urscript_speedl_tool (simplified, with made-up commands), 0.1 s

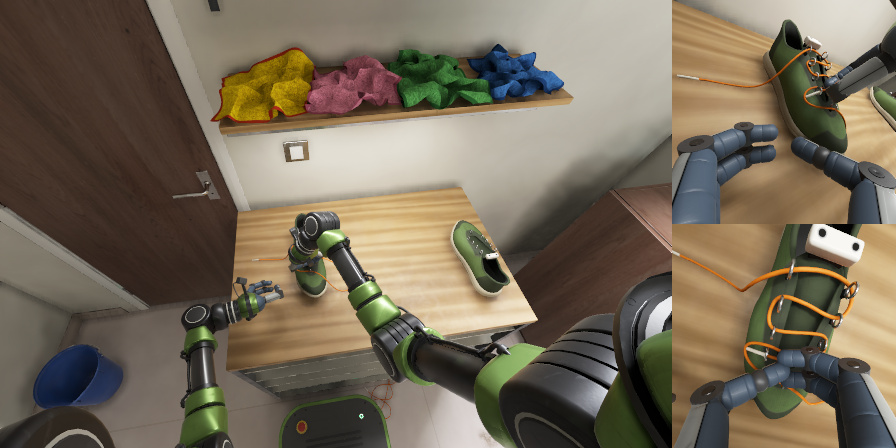R -92 821 450, 2 98 22, 84 -13 52, 0, tips 0 -3 128, 12 2 130, -12 2 130. L -192 833 377, 47 50 73, 87 -41 -28, 13, tips 0 15 129, 12 -14 131, -12 -15 131. Base. Camera 1787, 0 80 60, 100 0 0

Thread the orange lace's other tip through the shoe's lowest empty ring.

right: speedl(in_tool([0.000, 0.000, 0.000, 0.00, 0.00, 0.00]), a=5)
right: rq_move(255)
right: set_thumb([0.000, 0.000, 0.000])
right: set_index([0.000, 0.000, 0.000])
right: set_middle([0.000, 0.000, 0.000])
left: speedl(in_tool([0.000, 0.000, 0.000, 0.00, 0.00, 0.00]), a=5)
left: rq_move(229)
left: set_thumb([0.000, 0.000, 0.000])
left: set_index([0.000, 0.000, 0.000])
left: set_middle([0.000, 0.000, 0.000])
set_base([0.000, 0.000, 0.00])
